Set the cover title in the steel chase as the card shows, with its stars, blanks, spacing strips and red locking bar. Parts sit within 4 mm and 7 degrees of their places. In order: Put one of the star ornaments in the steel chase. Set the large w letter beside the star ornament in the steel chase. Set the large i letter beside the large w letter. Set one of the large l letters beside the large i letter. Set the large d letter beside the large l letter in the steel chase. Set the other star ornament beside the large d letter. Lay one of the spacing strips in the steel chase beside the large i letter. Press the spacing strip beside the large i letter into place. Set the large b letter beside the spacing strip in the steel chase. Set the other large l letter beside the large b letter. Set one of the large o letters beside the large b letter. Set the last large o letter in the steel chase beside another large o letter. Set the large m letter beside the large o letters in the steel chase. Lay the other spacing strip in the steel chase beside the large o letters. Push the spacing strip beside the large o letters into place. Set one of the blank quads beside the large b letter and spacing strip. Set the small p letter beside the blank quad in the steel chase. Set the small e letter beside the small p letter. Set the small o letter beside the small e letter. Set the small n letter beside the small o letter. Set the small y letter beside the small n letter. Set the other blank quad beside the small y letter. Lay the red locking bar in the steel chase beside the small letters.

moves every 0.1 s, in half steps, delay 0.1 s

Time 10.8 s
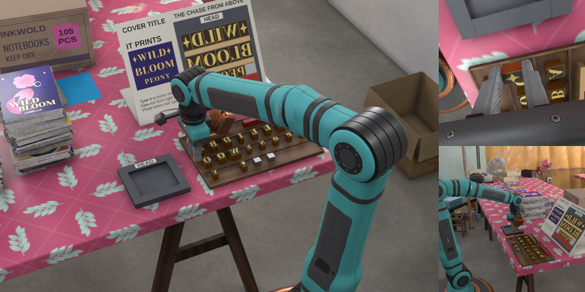C543 R478835605501600500459500591025

R407512511
R426510509
R452508505
R471506502
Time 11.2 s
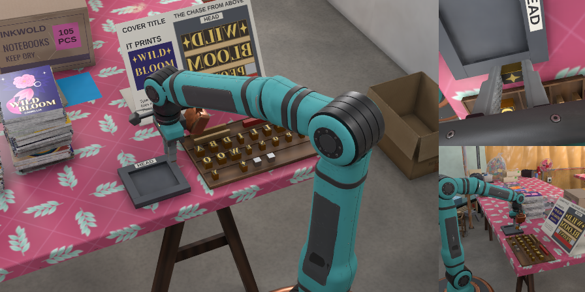C543 R463837607501600500459500591025

R487502501
hold
hold
hold
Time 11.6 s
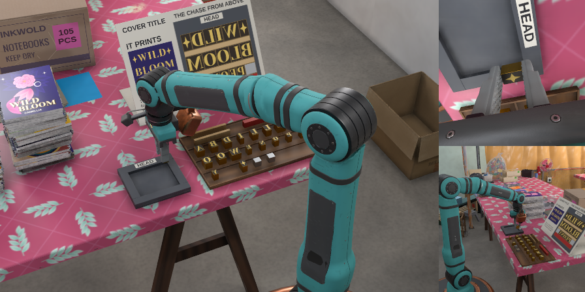C543 R459838608500600500459500591025

hold
R503512499
R503526499
R503536499
R503536499
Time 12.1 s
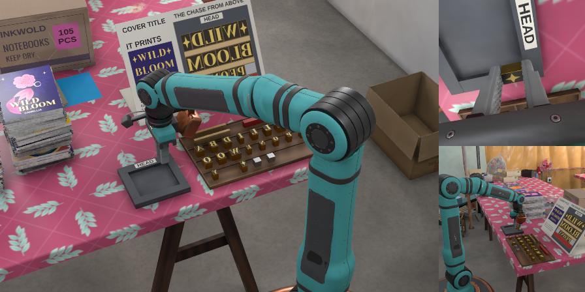C543 R459840608500600500459500591025

R504528502
R505518504
hold
R504502502500498500510
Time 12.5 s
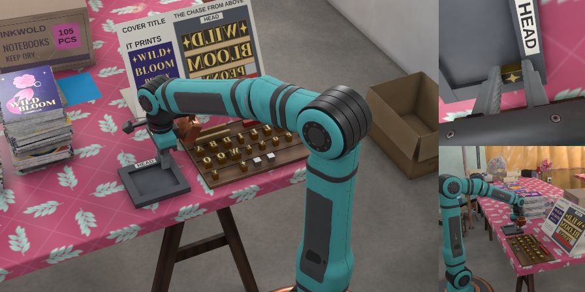C543 R459845608500600500459500591025

R503500499500498500504
hold
hold
hold
hold
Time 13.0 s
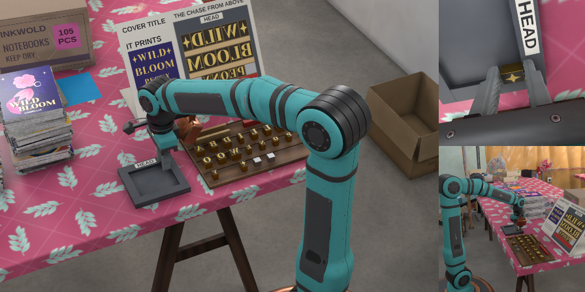C543 R459845608500600500458500591029

R503480499
R504466500
R519460502
R537466506
R565474512
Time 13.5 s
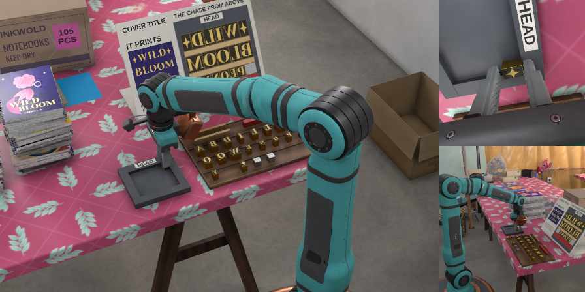C543 R460842608500600500458500591029

R590478519500502500506
R613480523
R627482525
R633488525
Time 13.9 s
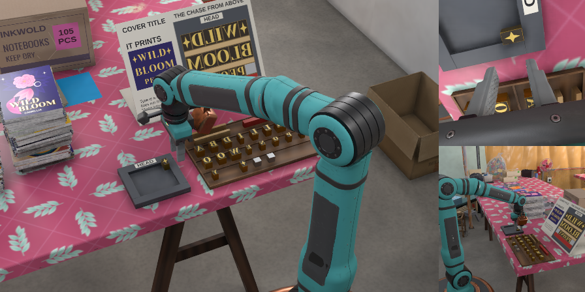C543 R471838611500600500459500591035

R635494526
R631500526
R623504524
R605508521
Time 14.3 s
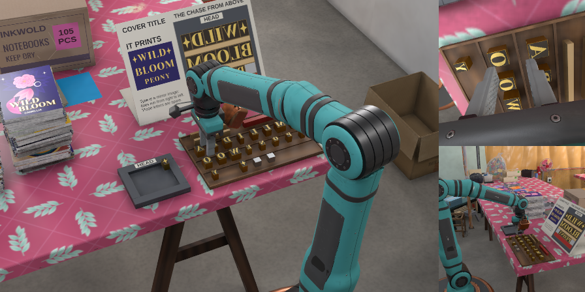C543 R491837615499600500459500591035

R583508515
R557508510
R536506507
hold
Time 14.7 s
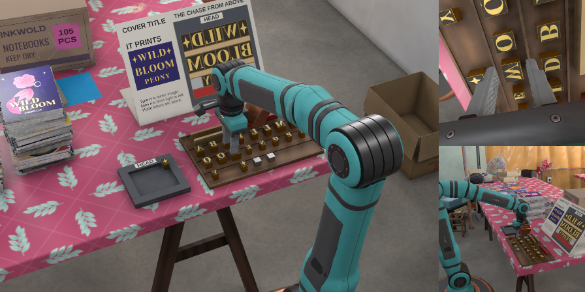C543 R506839618499600499459500591035

R508500501
hold
hold
hold
R501510498
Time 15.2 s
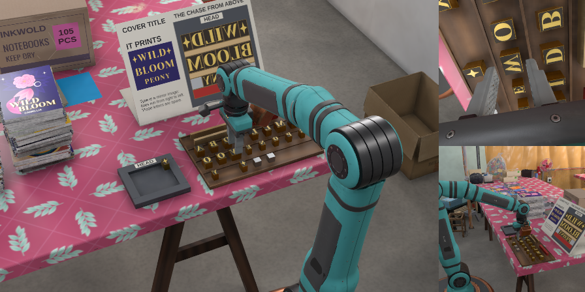C543 R508839619500600500459500591035

R501522498
R501530498
R501530498
R501522498
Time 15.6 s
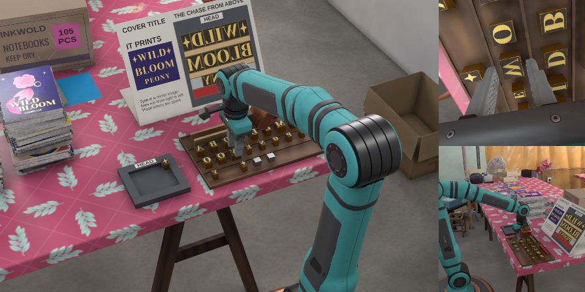C543 R508842619500600500459500591035

R501514498
hold
hold
hold
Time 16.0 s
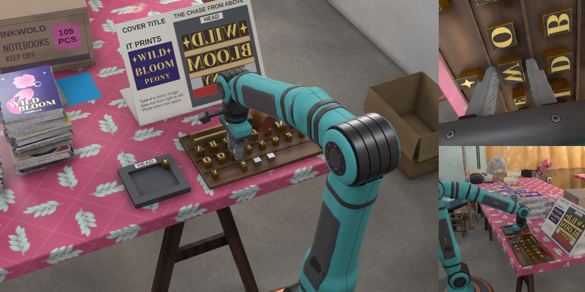C543 R508845619500600500459500591035

R501498498502500501487
hold
hold
R501498498500500500495
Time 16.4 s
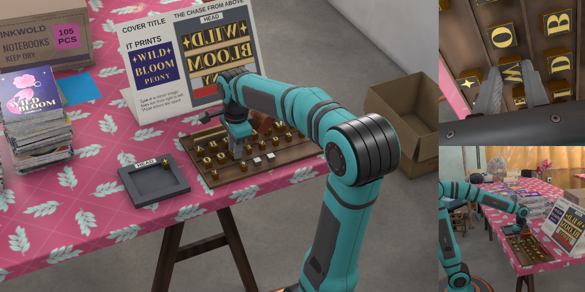C543 R508845619500600500459500591025

R501492498500500500495
R501482498
R501468498
R501454498
R491452496
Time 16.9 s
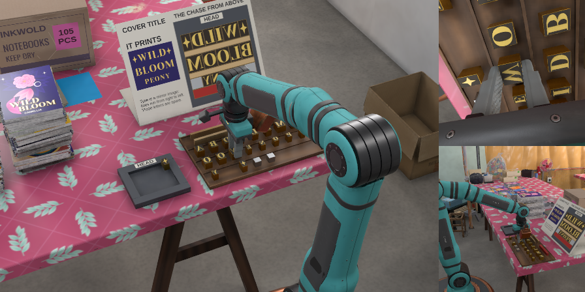C543 R508843618500600500459500591025

R475460493
R447470487
R417476480
R391482473
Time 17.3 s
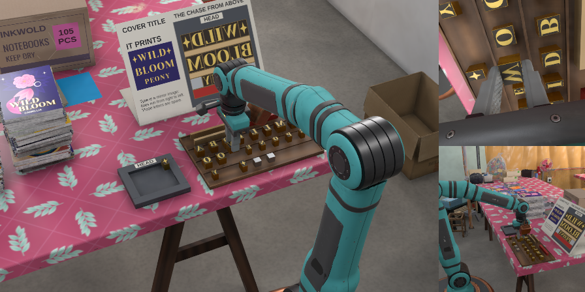C543 R505837618500600501459499591025

R372484467
R361490464
R354496463
R354500463
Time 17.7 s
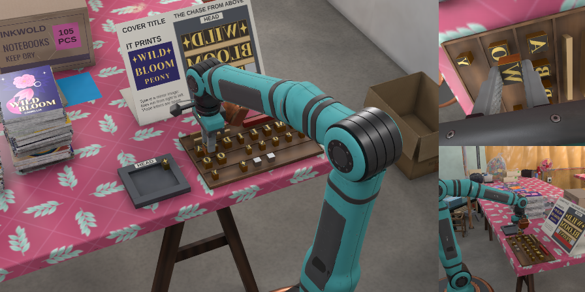C543 R487835614501600501459500591025

R362506465
R376508469
R399512472
R426510480
